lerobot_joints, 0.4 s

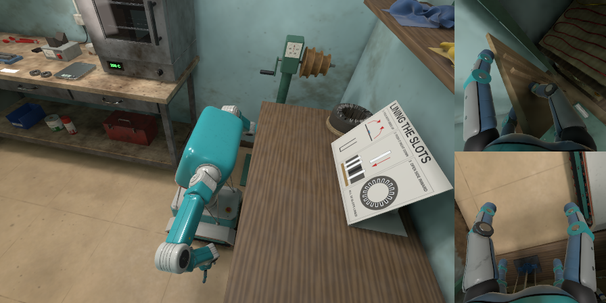R joints -26 92 -26 127 52 -45 18, 103 -470 358, -25 1 -97, 86 45 -22, 126, tips 0 -73 123, 72 0 123, 0 72 123, -72 0 123. L joints 37 37 2 97 38 -60 93, 667 362 528, 77 -19 -61, -20 -98 5, 3, tips 0 5 122, 75 0 122, 0 -12 122, -88 0 115. Torso joints 93. Base. Camera 271 -837 1605, -11 70 -71, 98 19 3
{"right_j1.pos": -26.3, "right_j2.pos": 91.6, "right_j3.pos": -25.8, "right_j4.pos": 127.5, "right_j5.pos": 52.0, "right_j6.pos": -45.5, "right_j7.pos": 17.6, "right_grip.pos": 100, "right_thumb_x.pos": 0.0, "right_thumb_y.pos": -72.6, "right_thumb_z.pos": 123.2, "right_index_x.pos": 72.4, "right_index_y.pos": 0.0, "right_index_z.pos": 123.3, "right_middle_x.pos": 0.0, "right_middle_y.pos": 72.4, "right_middle_z.pos": 123.3, "right_ring_x.pos": -72.4, "right_ring_y.pos": 0.0, "right_ring_z.pos": 123.3, "left_j1.pos": 36.7, "left_j2.pos": 37.2, "left_j3.pos": 1.9, "left_j4.pos": 96.9, "left_j5.pos": 38.1, "left_j6.pos": -60.0, "left_j7.pos": 93.5, "left_grip.pos": 3, "left_thumb_x.pos": 0.0, "left_thumb_y.pos": 5.1, "left_thumb_z.pos": 122.3, "left_index_x.pos": 75.3, "left_index_y.pos": 0.0, "left_index_z.pos": 121.8, "left_middle_x.pos": 0.0, "left_middle_y.pos": -11.7, "left_middle_z.pos": 122.4, "left_ring_x.pos": -88.1, "left_ring_y.pos": 0.0, "left_ring_z.pos": 115.4, "t1.pos": 92.8, "forward.pos": 0.0, "left.pos": 0.0, "turn_left.pos": 0.0}

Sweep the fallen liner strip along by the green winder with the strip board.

{"right_j1.pos": -26.2, "right_j2.pos": 91.3, "right_j3.pos": -25.9, "right_j4.pos": 127.3, "right_j5.pos": 52.0, "right_j6.pos": -45.6, "right_j7.pos": 17.5, "right_grip.pos": 100, "right_thumb_x.pos": 0.0, "right_thumb_y.pos": -72.5, "right_thumb_z.pos": 123.2, "right_index_x.pos": 72.3, "right_index_y.pos": 0.0, "right_index_z.pos": 123.3, "right_middle_x.pos": 0.0, "right_middle_y.pos": 72.3, "right_middle_z.pos": 123.3, "right_ring_x.pos": -72.3, "right_ring_y.pos": 0.0, "right_ring_z.pos": 123.3, "left_j1.pos": 35.0, "left_j2.pos": 37.0, "left_j3.pos": 2.5, "left_j4.pos": 99.5, "left_j5.pos": 36.0, "left_j6.pos": -60.4, "left_j7.pos": 96.3, "left_grip.pos": 0, "left_thumb_x.pos": 0.0, "left_thumb_y.pos": -19.7, "left_thumb_z.pos": 102.0, "left_index_x.pos": 75.0, "left_index_y.pos": 0.0, "left_index_z.pos": 121.9, "left_middle_x.pos": 0.0, "left_middle_y.pos": 21.5, "left_middle_z.pos": 95.3, "left_ring_x.pos": -84.3, "left_ring_y.pos": 0.0, "left_ring_z.pos": 118.3, "t1.pos": 93.6, "forward.pos": 0.0, "left.pos": 0.0, "turn_left.pos": 0.0}
